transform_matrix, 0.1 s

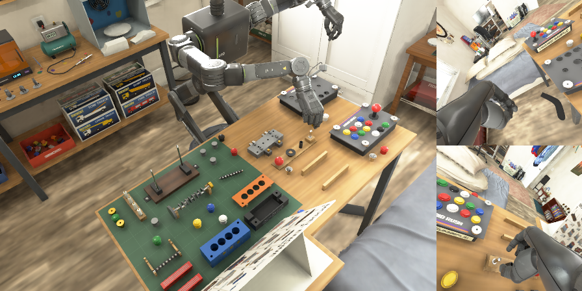R 656 -59 900, 0 0 -100, 96 -29 0, 17, tips 15 23 124, 15 67 126, 6 43 75, -10 40 66, -22 39 60. L 379 409 978, 1 -1 -100, -99 -11 -1, 0, tips 13 -47 120, 25 -48 125, 5 -55 127, -10 -42 61, -22 -40 55. Base. Camera 1192 -866 1735, -59 40 -70, 63 77 -10
right matrix: 0.286 0.958 -0.004 0.656 0.958 -0.286 0.002 -0.059 0.000 -0.004 -1.000 0.900; gripper: 0.017; thumb: 0.015 0.023 0.124; index: 0.015 0.067 0.126; middle: 0.006 0.043 0.075; ring: -0.010 0.040 0.066; little: -0.022 0.039 0.060
left matrix: 0.109 -0.994 0.008 0.379 -0.994 -0.109 -0.007 0.409 0.008 -0.007 -1.000 0.978; gripper: 0.000; thumb: 0.013 -0.047 0.120; index: 0.025 -0.048 0.125; middle: 0.005 -0.055 0.127; ring: -0.010 -0.042 0.061; little: -0.022 -0.040 0.055
base: 0.000 0.000 0.000

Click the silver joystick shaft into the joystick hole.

right matrix: 0.264 0.965 0.003 0.657 0.965 -0.264 -0.002 -0.060 -0.001 0.003 -1.000 0.899; gripper: 0.011; thumb: 0.015 0.025 0.124; index: 0.015 0.066 0.126; middle: 0.006 0.043 0.074; ring: -0.010 0.040 0.067; little: -0.021 0.039 0.060
left matrix: 0.229 -0.973 -0.001 0.372 -0.973 -0.229 -0.007 0.448 0.006 0.002 -1.000 0.990; thumb: 0.013 -0.044 0.122; index: 0.024 -0.048 0.125; middle: 0.006 -0.052 0.125; little: -0.021 -0.040 0.054
